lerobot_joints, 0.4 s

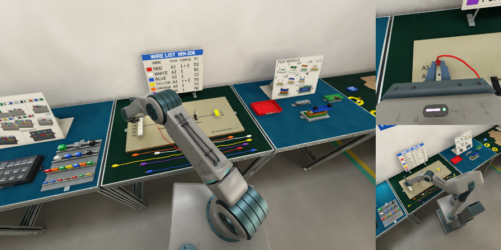R joints -41 62 13 73 99 -31 -82, 623 507 921, 65 16 -74, 23 -97 0, 11. Torso joints 599. Base. Camera -2 152 1604, 62 2 -78, 3 -100 0
{"j1.pos": -41.2, "j2.pos": 61.8, "j3.pos": 12.8, "j4.pos": 72.6, "j5.pos": 99.4, "j6.pos": -31.2, "j7.pos": -82.4, "grip.pos": 10, "t1.pos": 599.1, "forward.pos": 0.0, "left.pos": 0.0, "turn_left.pos": 0.0}

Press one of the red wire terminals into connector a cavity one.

{"j1.pos": -41.5, "j2.pos": 63.7, "j3.pos": 12.4, "j4.pos": 71.4, "j5.pos": 98.8, "j6.pos": -30.8, "j7.pos": -81.7, "grip.pos": 0, "t1.pos": 598.8, "forward.pos": 0.0, "left.pos": 0.0, "turn_left.pos": 0.0}
